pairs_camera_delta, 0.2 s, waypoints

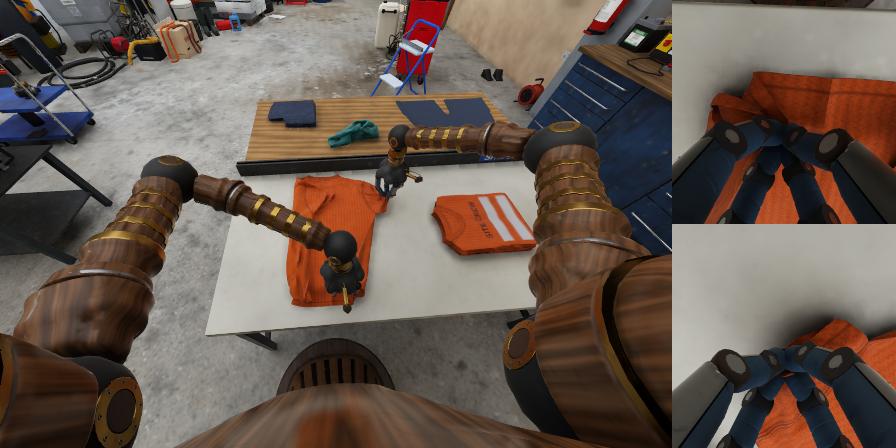R 234 -139 1002, 5 57 82, -99 12 -3, 3, tips 0 -8 180, 10 0 180, 0 14 179, -13 1 180. L 24 214 771, 5 56 83, -62 66 -42, 1, tips 0 8 181, 11 1 180, -1 -12 181, -8 -2 183. Base. Head -5 55. Camera 815, 0 -57 -82

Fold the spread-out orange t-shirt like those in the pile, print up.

R: position x=-3 y=-4 z=-4 rotation rx=-0.1 ry=+0.5 rz=-0.3 grip=-3 thumb thumb_x=+0 thumb_y=+33 thumb_z=-25 index index_x=-44 index_y=+0 index_z=-37 middle middle_x=+0 middle_y=-44 middle_z=-36 ring ring_x=+46 ring_y=-1 ring_z=-38 | L: position x=+2 y=-1 z=-3 rotation rx=+0.0 ry=+0.0 rz=+0.0 grip=-1 thumb thumb_x=+0 thumb_y=-35 thumb_z=-26 index index_x=-46 index_y=-2 index_z=-38 middle middle_x=+1 middle_y=+47 middle_z=-39 ring ring_x=+53 ring_y=+2 ring_z=-43 | head pan=-0.1 tilt=+0.1
